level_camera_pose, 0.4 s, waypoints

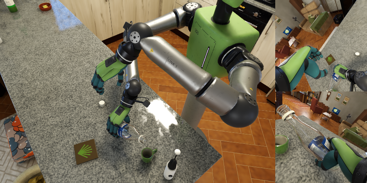R -73 819 430, 4 95 -29, -72 -18 -67, 29, tips 18 23 122, 20 68 123, 4 67 124, -13 74 120, -28 82 109. L -96 510 460, 1 100 0, 98 -1 20, 47, tips 15 -16 124, 21 -77 125, 4 -77 125, -13 -78 121, -28 -81 110. Camera 1778, 0 77 64, 100 0 0
R482705358504595471428482433029t500500500i500500500m500500500r500500500l500500500 L476627365501600500598499520047t500500500i500500500m500500500r500500500l500500500

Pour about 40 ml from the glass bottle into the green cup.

R479706360493598481430482431014t504540485i500480495m500497499r500495499l501496501 Lt500499500l500501500
